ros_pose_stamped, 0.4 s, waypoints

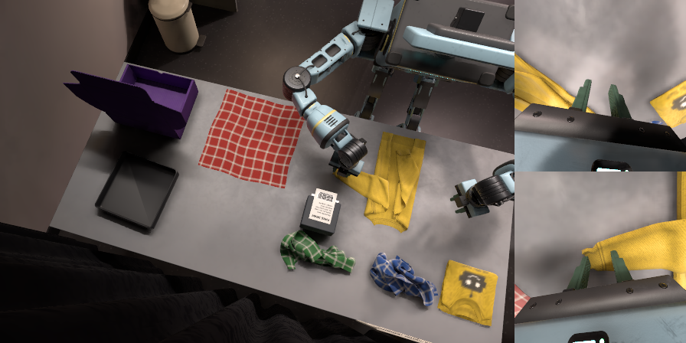R 549 -201 814, 0 0 -100, 15 99 0, 38. L 585 196 897, -1 0 -100, 86 52 -1, 33. Base. Camera 1022 -335 2142, -28 -12 -95, -29 96 -4
right_pose: {position: {x: 0.5491, y: -0.2008, z: 0.8144}, orientation: {x: 0.075, y: 0.997, z: -0.001, w: 0.001}}
right_gripper: {position: 0.0384}
left_pose: {position: {x: 0.5849, y: 0.1960, z: 0.8969}, orientation: {x: -0.491, y: -0.871, z: 0.004, w: 0.004}}
left_gripper: {position: 0.0326}
base: {forward: 0.0000, left: 0.0000, turn_left: 0.000}

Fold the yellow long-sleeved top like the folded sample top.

right_pose: {position: {x: 0.5496, y: -0.1953, z: 0.8106}, orientation: {x: 0.075, y: 0.997, z: 0.002, w: -0.002}}
right_gripper: {position: 0.0284}
left_pose: {position: {x: 0.5855, y: 0.1959, z: 0.8967}, orientation: {x: -0.490, y: -0.872, z: 0.003, w: 0.003}}
